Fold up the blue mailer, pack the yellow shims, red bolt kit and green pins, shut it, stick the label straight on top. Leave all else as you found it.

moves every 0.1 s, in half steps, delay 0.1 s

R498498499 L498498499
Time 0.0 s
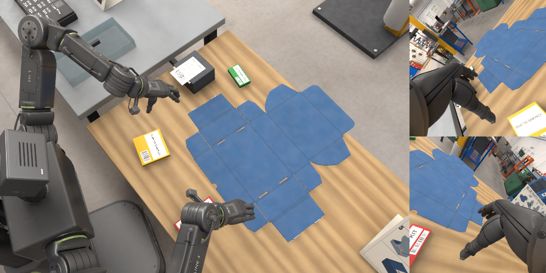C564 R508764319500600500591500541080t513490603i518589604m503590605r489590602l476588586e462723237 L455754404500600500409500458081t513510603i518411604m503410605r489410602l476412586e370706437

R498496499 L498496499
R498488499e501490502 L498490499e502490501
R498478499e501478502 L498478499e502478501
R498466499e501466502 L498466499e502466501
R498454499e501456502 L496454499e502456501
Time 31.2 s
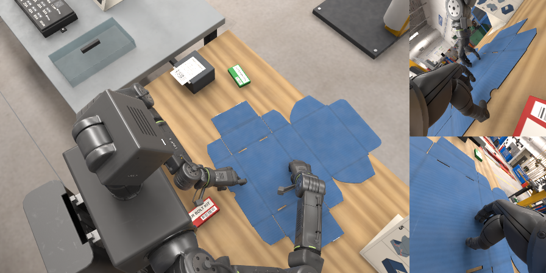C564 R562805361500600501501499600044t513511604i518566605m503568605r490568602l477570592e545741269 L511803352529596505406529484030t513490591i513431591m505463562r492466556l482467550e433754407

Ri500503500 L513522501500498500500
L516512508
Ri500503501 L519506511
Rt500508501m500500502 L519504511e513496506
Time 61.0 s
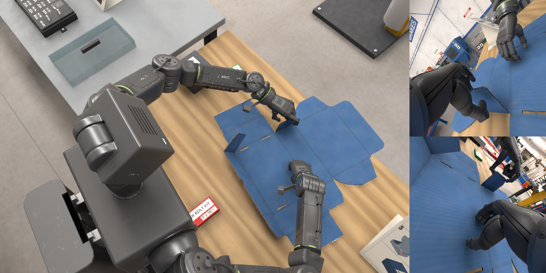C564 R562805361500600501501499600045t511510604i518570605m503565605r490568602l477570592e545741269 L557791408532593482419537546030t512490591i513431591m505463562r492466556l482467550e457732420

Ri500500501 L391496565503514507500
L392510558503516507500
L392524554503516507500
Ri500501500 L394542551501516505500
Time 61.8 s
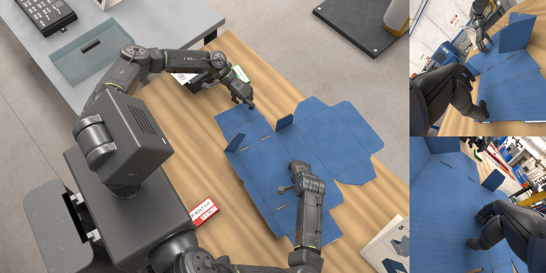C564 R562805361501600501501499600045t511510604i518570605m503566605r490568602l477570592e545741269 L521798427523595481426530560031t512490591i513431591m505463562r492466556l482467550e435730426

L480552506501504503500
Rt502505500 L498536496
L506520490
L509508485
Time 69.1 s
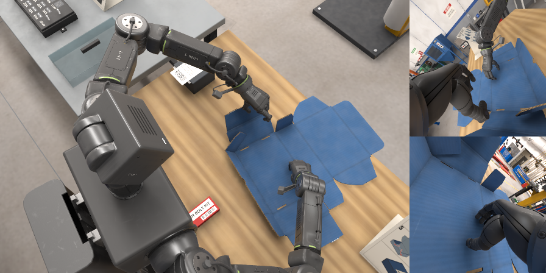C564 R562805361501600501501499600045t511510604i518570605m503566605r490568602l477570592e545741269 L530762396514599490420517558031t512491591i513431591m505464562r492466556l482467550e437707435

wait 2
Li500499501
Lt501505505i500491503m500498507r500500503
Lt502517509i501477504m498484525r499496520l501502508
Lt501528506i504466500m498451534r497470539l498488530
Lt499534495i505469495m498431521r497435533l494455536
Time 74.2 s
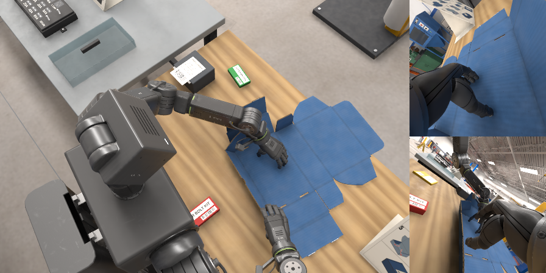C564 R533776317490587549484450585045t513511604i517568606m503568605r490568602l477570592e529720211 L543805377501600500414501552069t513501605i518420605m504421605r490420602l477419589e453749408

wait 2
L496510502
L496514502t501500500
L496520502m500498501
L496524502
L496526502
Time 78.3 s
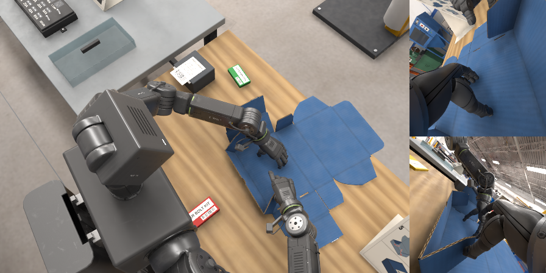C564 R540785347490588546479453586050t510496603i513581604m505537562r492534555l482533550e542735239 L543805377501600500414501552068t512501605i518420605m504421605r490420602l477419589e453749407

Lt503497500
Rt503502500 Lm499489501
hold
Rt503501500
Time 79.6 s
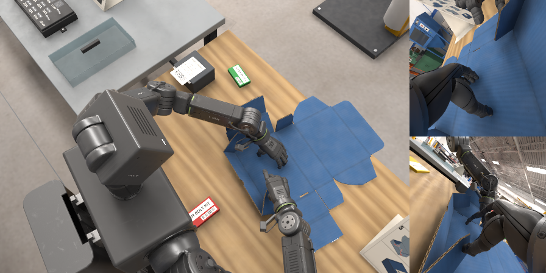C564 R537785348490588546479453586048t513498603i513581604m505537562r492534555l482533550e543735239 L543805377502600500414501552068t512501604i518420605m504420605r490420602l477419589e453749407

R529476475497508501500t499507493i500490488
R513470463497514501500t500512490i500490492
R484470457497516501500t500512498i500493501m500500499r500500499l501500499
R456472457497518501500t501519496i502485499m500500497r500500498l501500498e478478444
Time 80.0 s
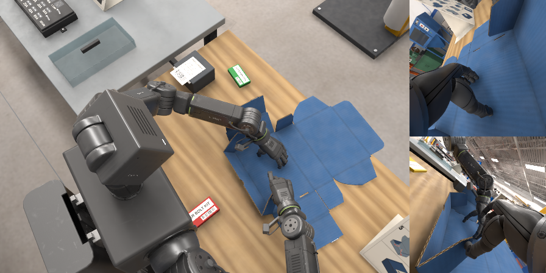C564 R540782344492589545483454587036t513505598i513571595m505537562r492534555l482533550e543731236 L543805377501600500414501552068t513501604i518420605m504421605r490420602l477419589e453749407

R444486466496522502500t502525493i504476491r500500497
R442508476496532502500t502523491i504477488m500500497l501500498
R451528484496540500500t500488499i499508499m500500502r500500502l500500501
R459542487497542498500t500487499i498513502r500500502 Lt504498501
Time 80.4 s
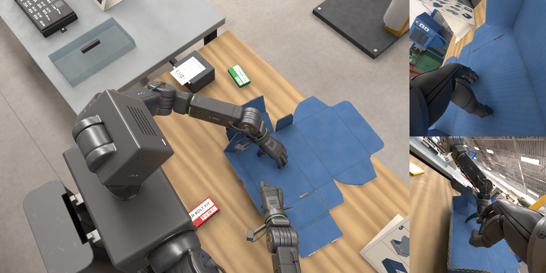C564 R531779338496590544494456589000t514530591i516549590m505537559r492534553l483533548e536733227 L543805377501600500414501552068t512501604i518420605m503421605r490420602l477419589e453749407

R476568490500540500500t499482500i497519502
R492592498503534499500t497491498i498511499r500500501l500500501
R519580511503522499500t498494499m500500501 Lm498488502
R544548524498512499500
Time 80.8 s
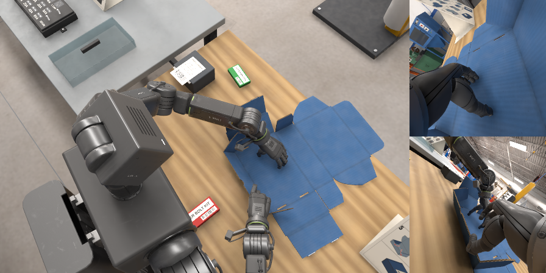C564 R526789336506590544514456588025t513514591i513566592m505537562r492533555l482533550e514748224 L543805377501600501414501552068t512500605i518420605m503420605r490420602l477419589e453749407

R557514533496504500500t501498500
R559498534495502501500t501499500
R545494525 Lm498489500
R527498514497500501500 Lt504499500
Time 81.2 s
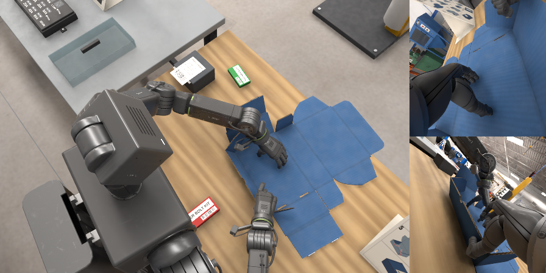C564 R533794340509590543519457588030t513510591i513569591m505537563r492533555l482533550e516751229 L543804377502600500415502552067t512500605i518420605m503420606r490420602l477419589e453749407

Lm498488500
Lt505500500
hold
Rt499500500
R502486497497498501500 Lm498488500
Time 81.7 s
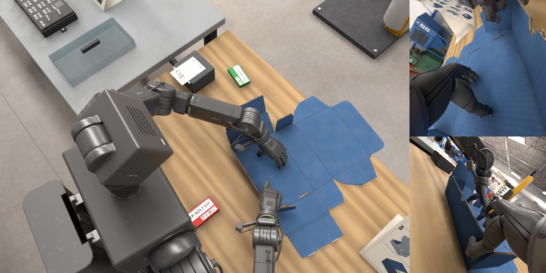C564 R536794342509591542519458589030t513510591i513569591m505537563r492533555l482533550e518751231 L543805377502600500415502552068t512500605i518420605m503420606r490420602l477419589e453749407

R495448485495492501500
R505420477492486502500
R536424480492480502500
R574448486492478502500
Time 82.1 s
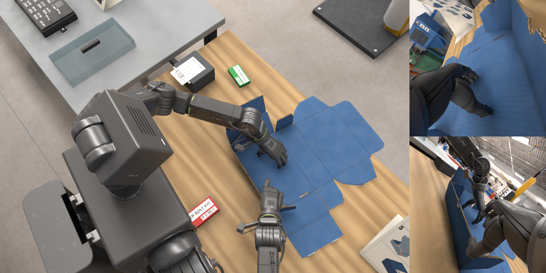C564 R536785339506592539514460591030t513510591i513569591m505537563r492533555l482533550e522747228 L543805377502600500415501552068t512500605i518420605m503420605r490420602l477419589e453749407

R612476493492480502500
R634494495495484501500 Lt505501500
R649504494495486501500e571434536
R651510498496488500500
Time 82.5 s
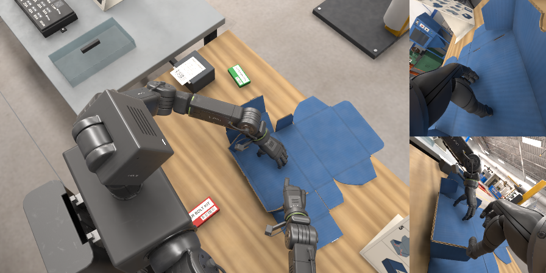C564 R553781337501593535503464593030t513510591i513569591m505537563r492533555l482533550e539731229 L543805377502600500415501552068t512501605i518420605m503421605r490420602l477419589e453749407

R643518503497490501500
R631534507497494501500
R619560512496502500500 Lm498487500
R612580516496510500500
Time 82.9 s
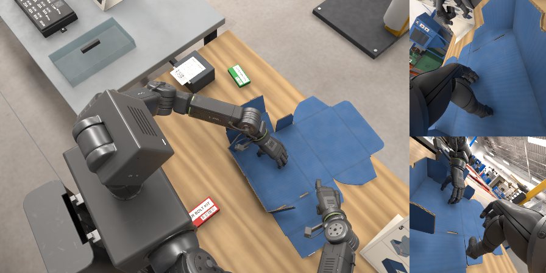C564 R577785337499594533499467594030t513510591i513569591m505537563r492533555l482533550e545730238 L543805377502600500415501552068t512501604i518420605m503421605r490420602l477419589e453749407

R606592518493514500500
R591584516493514500500
R557558511494510499500
R525530506
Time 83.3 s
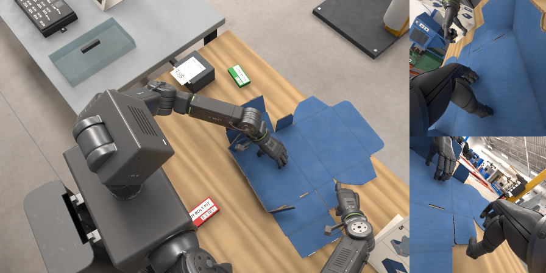C564 R595799340500595531505470595030t513510591i513569591m505537563r492533555l482533550e546738255 L543805377501600500415501552068t513501604i518420605m504421605r490420602l477419589e453749407

Lm498486500
hold
hold
hold
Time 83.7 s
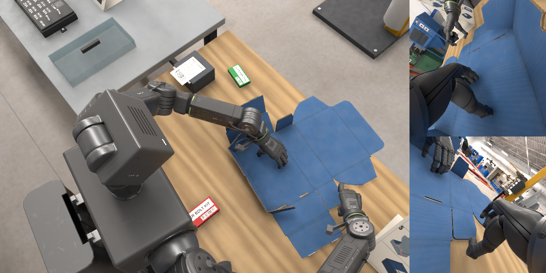C564 R596801340502596529506471595030t513510591i513569591m505537563r492533555l482533550e546739259 L543805377501600500415501552068t513501604i518420605m504421605r490420602l477419589e453749407

hold
hold
Lm497486500
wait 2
R501514503
R501526503
R502536504 Lm497486501
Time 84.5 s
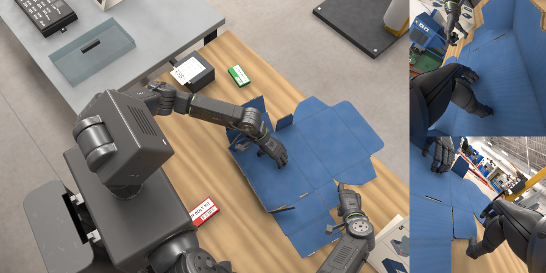C564 R596802340502596529506471595030t513510591i513569591m505537563r492533555l482533550e546739259 L543805377501600501415501552069t513501604i518420605m503420605r490420602l477419589e453749407

R502538504
R500528507
R497516512
R495506516
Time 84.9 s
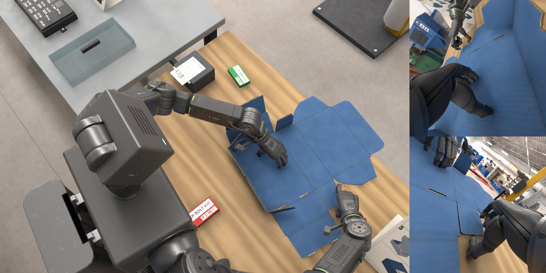C564 R596807341502596529506471595030t512510591i513569591m505537563r492533555l482533550e545742263 L543805377502600500415501552069t513501604i518420605m503420605r490420602l477419589e453749407

R494506517t501500500 Lm498487500
R496506514
hold
R498506508t502501500
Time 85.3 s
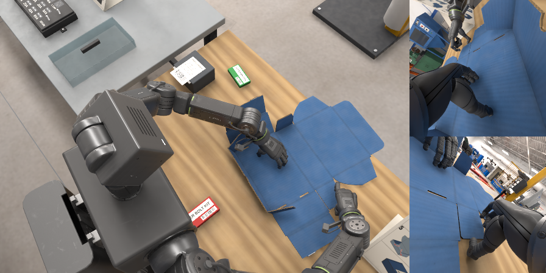C564 R595807342502596529506471596031t511509591i513569591m505537563r492533555l482533550e545742264 L543805377502600500415501552068t513501604i518420605m503420605r490420602l477419589e453749407

Rt503501500
Rt503502500
Rt504502500
R498502508
R498498508e505494496
R501496503t504503499 Lm499487501
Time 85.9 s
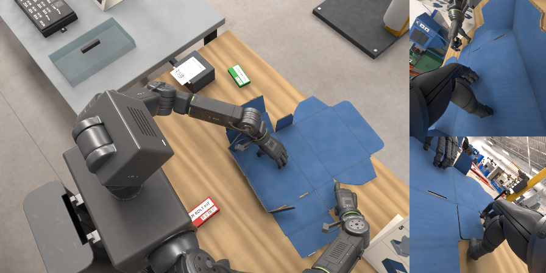C564 R595807342502596529506471596031t511509591i513569591m505537563r492533555l482533550e545742264 L543805377502600500415501552069t513501604i518420605m503420605r490420602l477419589e453749407

R506498494
R508502491
R506510494t504502499 Lt504499501
R501512503
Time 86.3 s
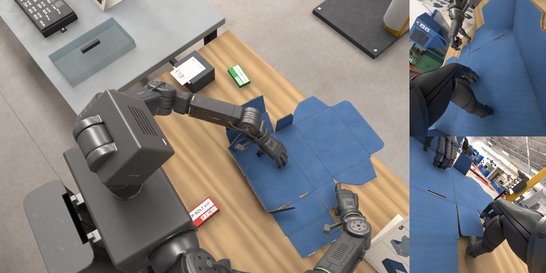C564 R596806341502596529506471595029t514511590i513569591m505537563r492533555l482533550e545741263 L543805377502600500414502552069t513501604i518420605m504420605r490420602l477419589e453749407

R493510515t499499500
R491502518507500500500 Lm498488500
R492492514522500499500t498499500 Lt502501500i500501500m499492500
R495482509533500499500 Lt501495501i500504501m500499500
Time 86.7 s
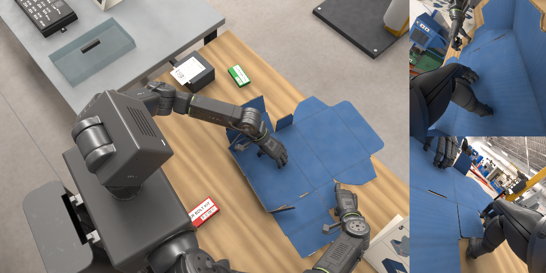C564 R595806342502595531506469595031t512509591i513569591m505537563r492533555l482533550e545741264 L543805377502600500414501552068t512501605i518420605m503420606r490420602l477419589e453749407

R499474506537500497500t501501500 Lt501490501i500506501m500501500
R497462510532500498500 Lt501487501i500506501m500502501
R491450518522500499500t502503499 Lt501488501
R486444531510500499500t503503499 Li500505501
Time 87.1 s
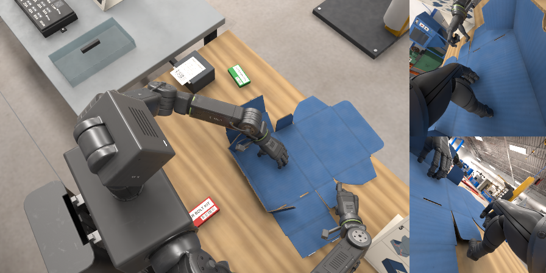C564 R595801342503588548506452587032t511508591i513569591m505537563r492533555l482533550e541745261 L544805376501600500414501552068t512502605i517422605m503422605r490420602l477419589e453749407

R477442545500500500500 L493530503t501489501i500504501m501501501
R472450558495500501500t504503499e522472487 Lt501490501
R465464570489500503500t505503499e527470505
R462488578486500503500t505503499e525474524 Lt501489501
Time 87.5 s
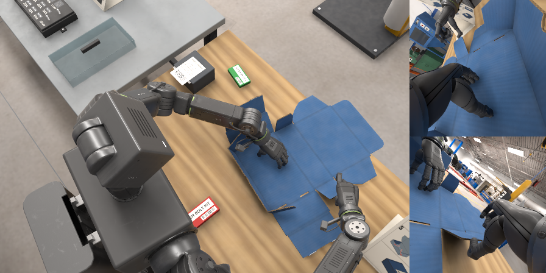C564 R592791348504588547506452588030t511510590i513569591m505537563r492533555l482533550e543742257 L543805376502600500414501551068t512502605i517422606m503422605r490420602l477419589e453749407

R460512581485500502500t505501500 Lt501488501i501505500
R459534583487500502500t504497501 L496532502
R460552586489500503500t502493502 L496534502t502487501
R462550582495500501500t500494501 Lt501488501
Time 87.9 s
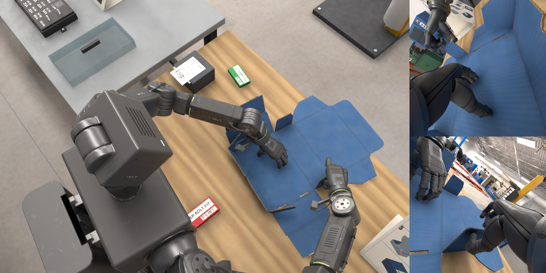C564 R585792360502592539506461592027t515513590i513569591m505537563r492533555l482533550e547738262 L543805377501600500414501551068t512502605i517422605m503421604r490420602l477419589e454749407

R464554571 Lt501490501i500503501
R471552552t499497500 L492530502t500493501i499502501m500501501
R483536532t499498500 Lt500494501m500500501
Rt499499500 Lt500495501i500501500
